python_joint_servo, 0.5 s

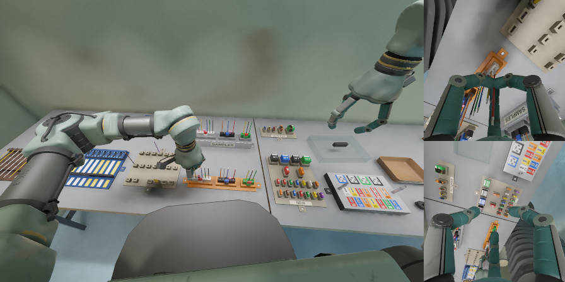R joints 137 70 -119 106 -117 127 10, 395 -427 288, 0 0 -100, -93 36 0, 58, tips 0 -37 146, 32 19 147, -32 18 147. L joints 81 22 -87 118 -135 114 116, 394 42 86, 0 0 -100, 52 85 0, 0, tips 0 6 131, 6 -3 132, -7 -4 132. Torso joints 319. Base. Camera 104 -10 572, 67 -6 -74, -9 -100 0
right.servo_j([2.394, 1.228, -2.069, 1.856, -2.036, 2.219, 0.178])
right.gripper.move(0.058)
right.move_thumb(0.000, -0.037, 0.146)
right.move_index(0.032, 0.019, 0.147)
right.move_middle(-0.032, 0.018, 0.147)
left.servo_j([1.415, 0.377, -1.516, 2.052, -2.364, 1.998, 2.031])
left.gripper.move(0.000)
left.move_thumb(0.000, 0.006, 0.131)
left.move_index(0.006, -0.003, 0.132)
left.move_middle(-0.007, -0.004, 0.132)
torso.move(0.319)
base.move(0.000, 0.000, 0.000)

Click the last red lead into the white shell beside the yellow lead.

right.move_middle(-0.031, 0.018, 0.146)
left.servo_j([1.368, 0.399, -1.522, 2.044, -2.381, 1.953, 2.015])
left.gripper.move(0.020)
left.move_thumb(0.000, -0.012, 0.115)
left.move_index(-0.019, 0.010, 0.104)
left.move_middle(0.018, 0.010, 0.103)
